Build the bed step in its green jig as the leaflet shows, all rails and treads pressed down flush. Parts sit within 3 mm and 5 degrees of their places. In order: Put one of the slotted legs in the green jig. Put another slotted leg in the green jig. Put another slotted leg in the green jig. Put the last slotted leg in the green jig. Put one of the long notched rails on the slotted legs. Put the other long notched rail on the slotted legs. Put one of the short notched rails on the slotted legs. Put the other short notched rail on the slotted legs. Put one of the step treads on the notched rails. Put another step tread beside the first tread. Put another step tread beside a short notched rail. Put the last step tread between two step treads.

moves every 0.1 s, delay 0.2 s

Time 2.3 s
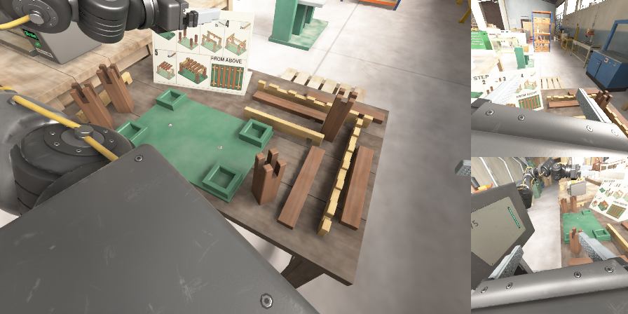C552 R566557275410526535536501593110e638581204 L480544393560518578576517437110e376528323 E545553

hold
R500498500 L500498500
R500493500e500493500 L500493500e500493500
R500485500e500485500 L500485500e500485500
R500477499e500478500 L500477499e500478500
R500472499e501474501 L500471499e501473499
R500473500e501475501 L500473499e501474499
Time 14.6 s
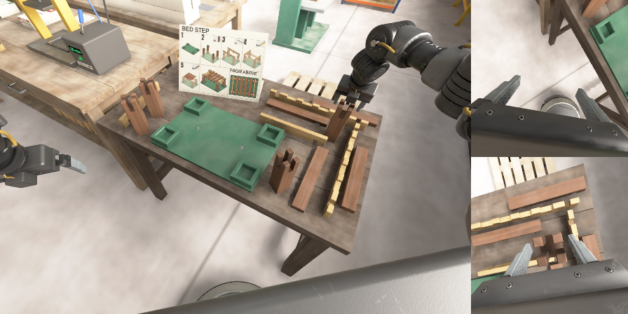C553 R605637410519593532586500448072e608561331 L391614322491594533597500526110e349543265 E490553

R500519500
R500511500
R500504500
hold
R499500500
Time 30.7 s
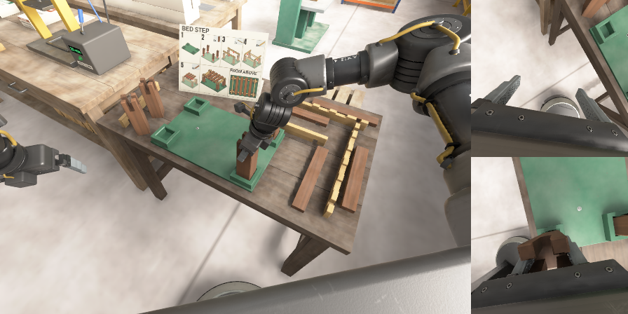C553 R509641359473595515550500587054e583551341 L391614322491594533597500526110e349543265 E490553

R501508499
R500503500
hold
hold
hold
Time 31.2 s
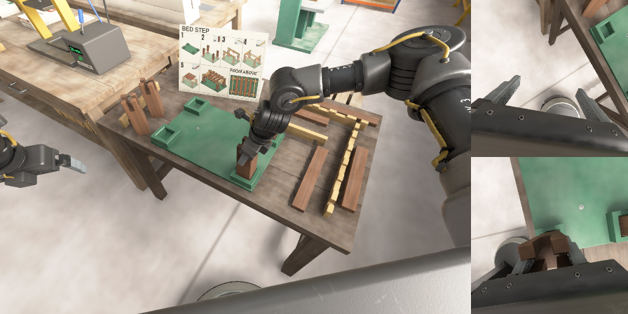C553 R509645359473595515550500587054e582553341 L391614322491594533597500526110e349543266 E490553

R500502500500500500518
R500500500
hold
hold
hold
hold
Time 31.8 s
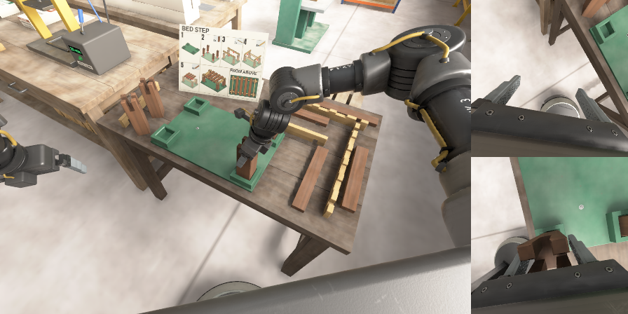C553 R509645359473595515550500587072e582553341 L391614322491594533597500526110e349543265 E490553

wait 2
R501495500e499492500 L504501504500500500492
R501488500e501488500 L510502508500501500484e506494512
R500476500 L519504515500502500500e513488523
R500468500 L527506522499503500493e519483532
R502457501 L536508530499503500500e531478544
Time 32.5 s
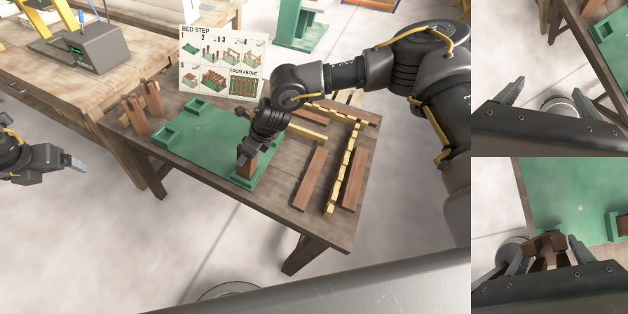C553 R509641359473595515550500587072e583549341 L395615325492594533597500525094e352541270 E490553

R506453500500501500500 L542509535499503500492e536476547
R515457500500503500500 L544509537499504500500e540485547
R524465500500506500500 L545509537499504500493e540496544
R536478501500509500500 L545510536499504500500e540503540
R546487502500512500500 L544510536500504499500e540506536
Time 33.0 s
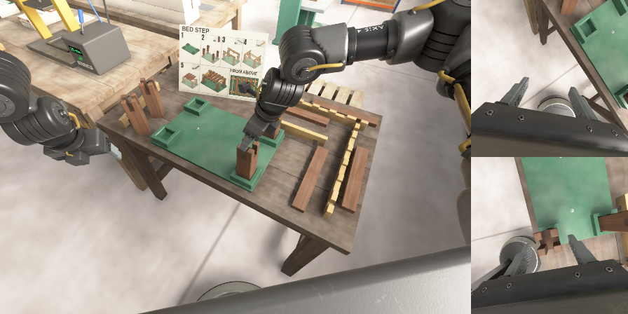C553 R514621359474595517554500584072e589535338 L414620342494595531598500519072e370534292 E490553

R554495502500514500500 L540509533500504499500
R557497502500514500500 L533507528500503500500
R558498501500515500500 L524505519500502500500
R558497501501515500500 L515502512
R557497501501515500500e543502471 L507501505
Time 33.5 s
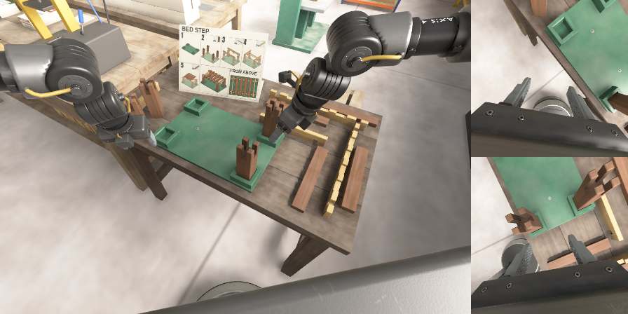C553 R540617360478595523571500570072e611534328 L432624357495595530599500514072e387537306 E490553

R558498502500515500500e541502469
R559498502500515500500e539503467 L499500499500501500500
R558498502501515500500
R559498501501515500500
R559498501500515500500 L500500500
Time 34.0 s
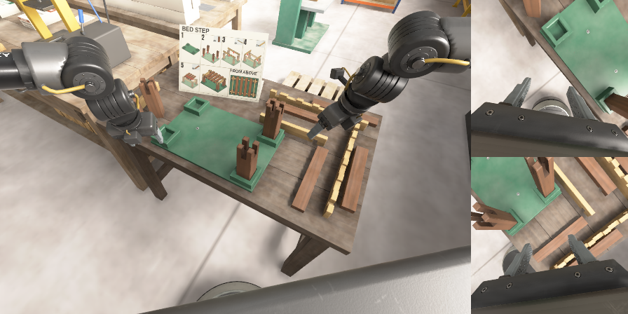C553 R568615361484594529587500550072e631536312 L434624358496595530599500512072e389537307 E490553

R559498501500515500500
R558498502501515500500
R558498502501515500500
R557498501500514500500
R550498501500513500500
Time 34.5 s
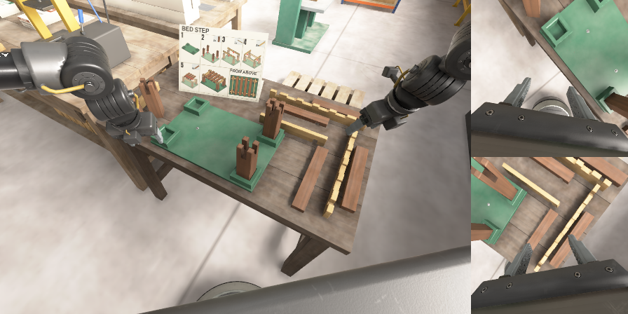C553 R598615362491594533597500526072e645541295 L434624358496595531599500512072e389537307 E490553

R541498501500511499500e509503483
R529499501501508499500e505500489
R518499500501505499500
R508499500
R503499500
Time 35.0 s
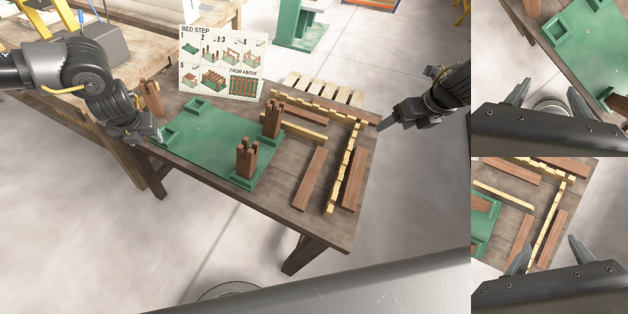C553 R616614362497594534600500509072e650544287 L434625358496595531599500512072e389537307 E490553

hold
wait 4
R498500500
hold
hold
hold
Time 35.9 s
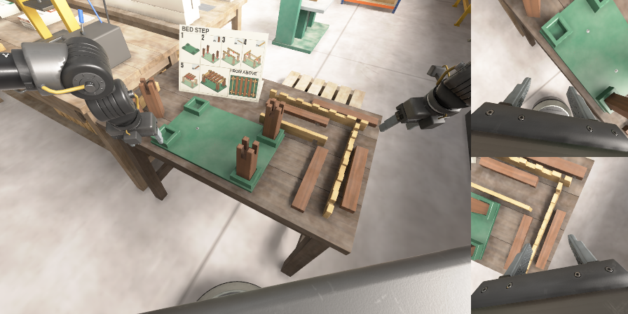C553 R617614362497594535600500509072e650544287 L434625358496595531599500512072e389537307 E490553

B501500500
B509500500
B525500500
B540500500
B550500499
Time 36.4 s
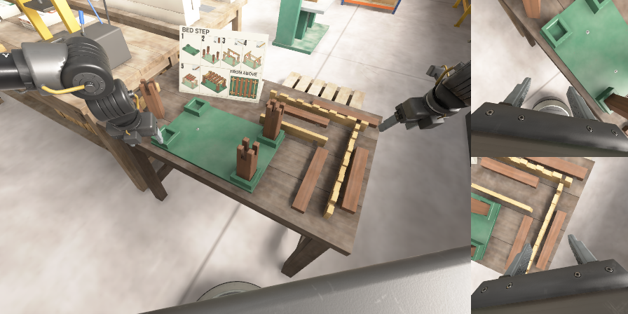C553 R616613363497594535600500509072e649544289 L434624359496595531599500512072e388537310 E490553

B551500499
B543500499
B529500499
hold
hold
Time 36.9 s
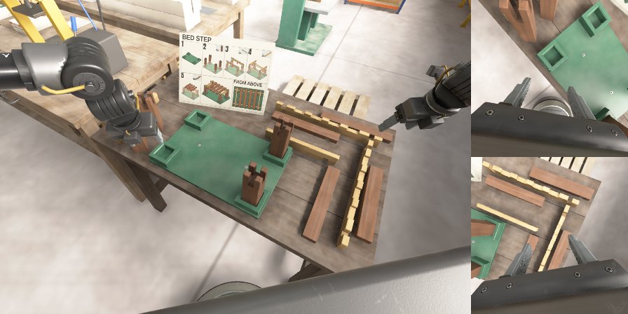C553 R617615361497594534600500509072e650544284 L434626357496595530599500512072e389537305 E490553

hold
B501500502
B510500505
B525500511
B540501517
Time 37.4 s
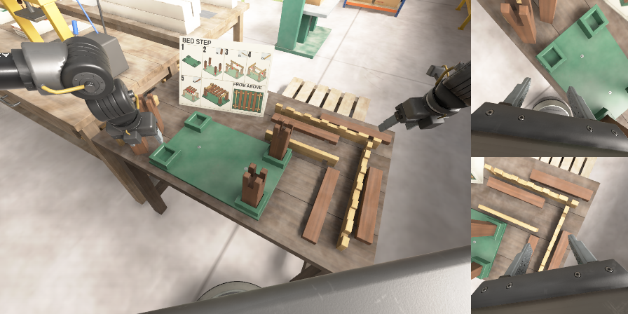C553 R617614362497594535600500509072e650544288 L434624359496595531599500512072e388537309 E490553

R499501504499500500500 B551501522
R498501504 B558501524
R498501503 L498502502 B560501524
B560501526
B553501523
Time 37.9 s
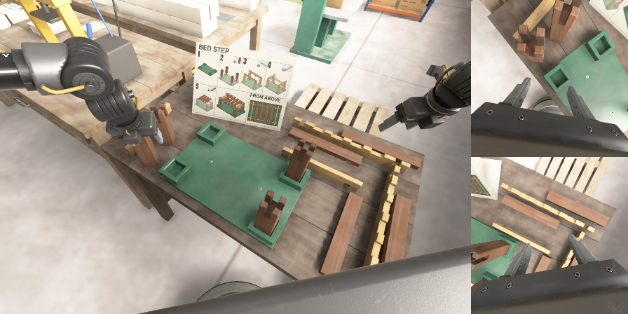C553 R617614362497594534600500509072e650544287 L434625358496595530599500512072e389537307 E490553

B542501518
R501498497 L501498498 B527500512
B513500505
R502498494
hold
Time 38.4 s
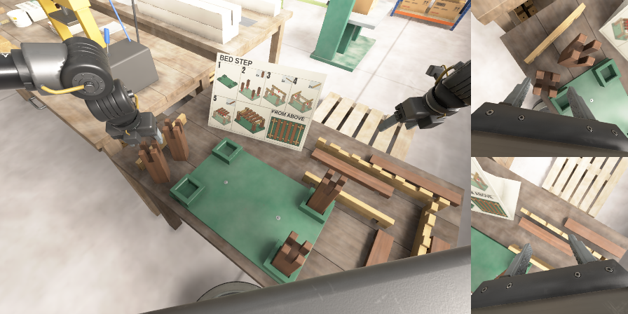C553 R617614361497594534600500509072e650543285 L434625358496595530599500512072e389537306 E490553

hold
hold
hold
hold
hold
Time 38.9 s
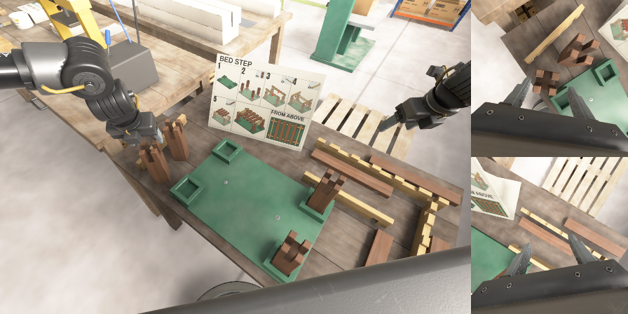C553 R617614362497594534600500509072e650544286 L434625358496595530599500512072e389537307 E490553

hold
hold
hold
L498504503500499500500
L496509504
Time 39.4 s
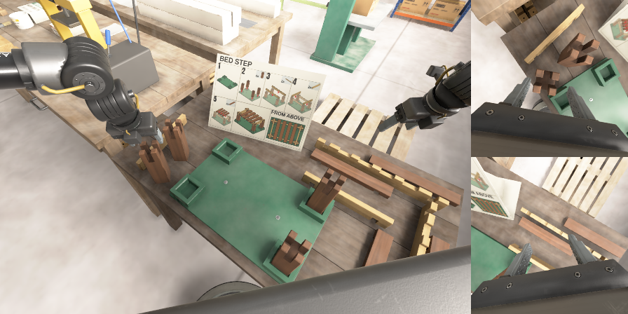C553 R617614362497594534600500509072e650544287 L434625358496595531599500512072e389537307 E490553

L495519505500498500500
L495528506
L497536504
L498538502
L499535500
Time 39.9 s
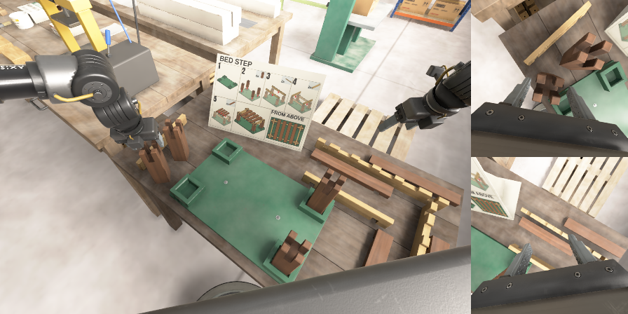C553 R617614362497594534600500509072e650544287 L432635361495595530599500515072e389545309 E490553

L500530500
L500520500
L500512499
L500505500
hold
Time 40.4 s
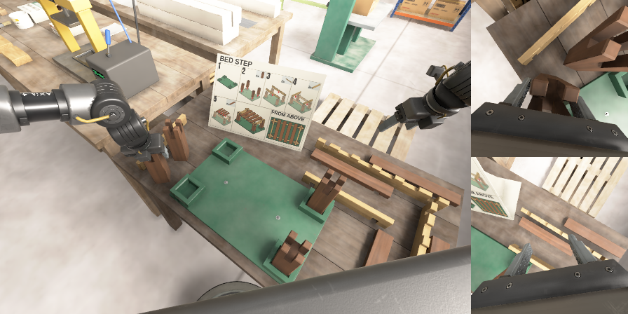C553 R617614362497594534600500509072e650544287 L432648361495595530599500515072e390554309 E490553

hold
L500499499500500500467
hold
hold
hold
hold
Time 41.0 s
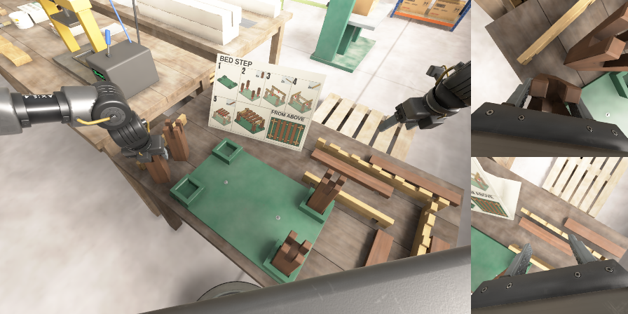C553 R617614362497594534600500509072e650544287 L432648361495595530599500514054e390554309 E490553

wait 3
L499495500
L500489500
L502479499500501500500
L505473497500503500500e498479498
L509469495500507500500e498476498
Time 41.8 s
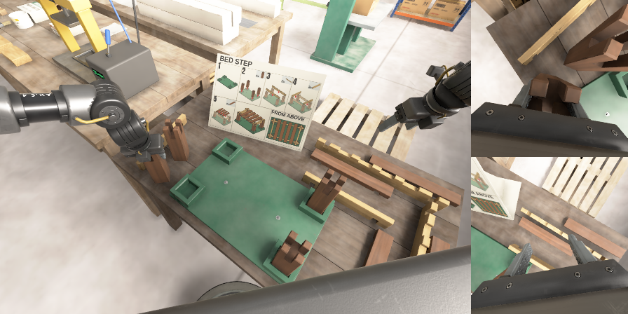C553 R617614362497594534600500509072e650544287 L432646360495595530599500514054e390552309 E490553

L514472491500511500500e497479497
L520479488500516500500e500485499
L523485486500519500500e500489499
L525490485500520500500e501493500
L526491485500520499500e502492500
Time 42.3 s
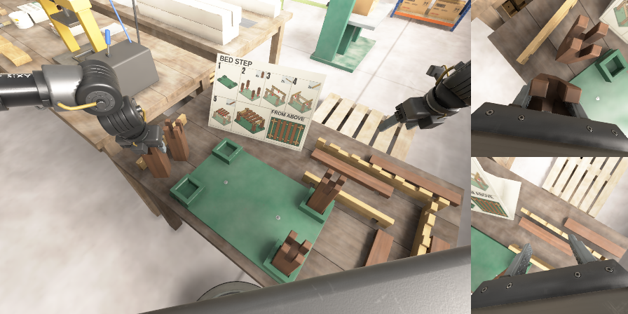C553 R617614362497594534600500509072e650544287 L439634357501595531600500497054e389543308 E490553

L526490485500520499500e504492501
L525490484500520500500
L525490484500520500500
L524492484500520500500
L521498486500518500500
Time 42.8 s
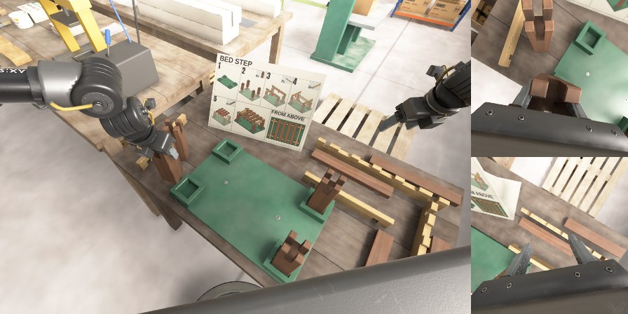C553 R617614362497594534600500509072e650544287 L451629349511595529593500463054e391539309 E490553

L518504488500515500500
L513511492499510500500
L508514495500506500500
L503514497500503499500
L500511498
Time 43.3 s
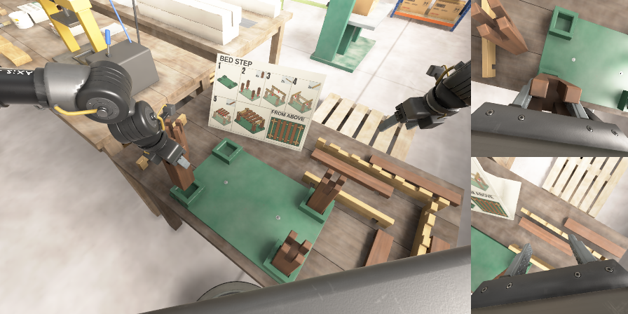C553 R617614362497594534600500509072e650544287 L460631343518595525580500440054e394542311 E490553

L499505500
hold
hold
hold
L500499499
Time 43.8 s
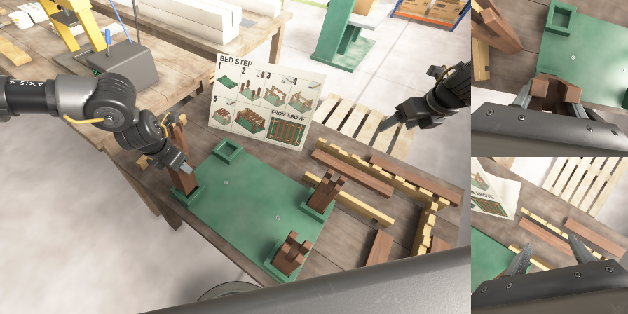C553 R617614362497594534600500509072e650544287 L461635343519595524579500439054e393544311 E490553

hold
hold
L500499499
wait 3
L500502499500500501500
L500505499
L500509499
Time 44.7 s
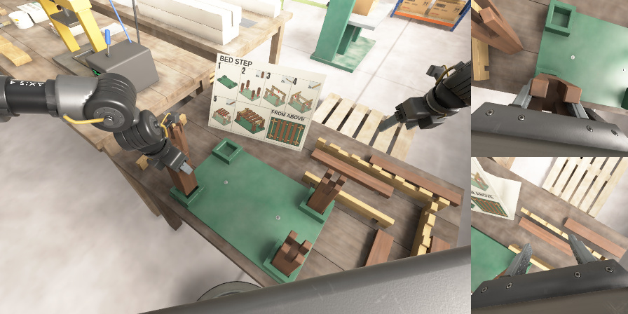C553 R617614362497594534600500509072e650544287 L461635343519595524579500439054e393544311 E490553

L500511500
L500512500
L500512500
L500513499
L500513499
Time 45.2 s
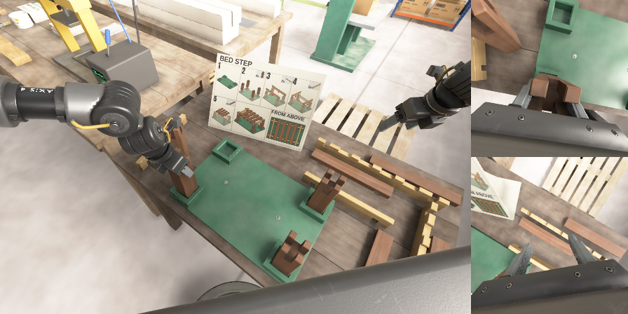C553 R617614362497594534600500509072e650544287 L461640343518595524579500439054e394549311 E490553

L500511499
L500508499
L500504500
hold
hold
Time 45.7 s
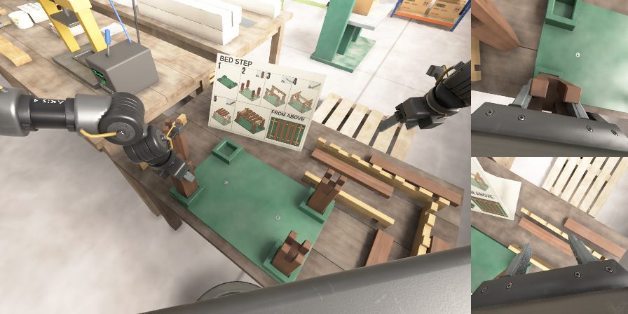C553 R617614362497594534600500509072e650544287 L461645343518595525579500439054e394552312 E490553

hold
L500500499
L500500499500500500518
L500499500
hold
L500499500
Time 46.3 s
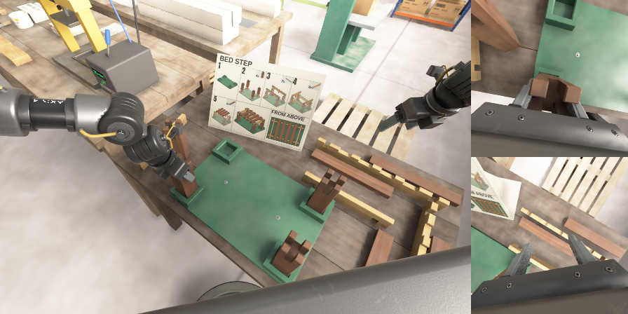C553 R617614362497594534600500509072e650544287 L461645343519595525579500439068e394552311 E490553

hold
hold
R496500499 L500495500
R491500498 L500488500
R484499496 L500476500e499479499
R478499494 L499467499e499471498
